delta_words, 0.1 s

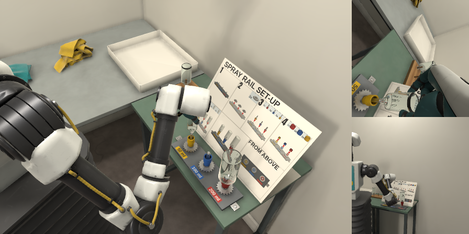R 55 670 638, 35 91 20, -51 1 86, 18, tips 15 23 124, 15 68 125, 7 45 63, -10 43 55, -22 42 51. Base. Camera 1631, 0 72 69, 100 0 0

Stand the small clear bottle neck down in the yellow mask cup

R down 11 tipaway 0 close 16t501515497i502487497m500499501r500500500l500500500 B500500500
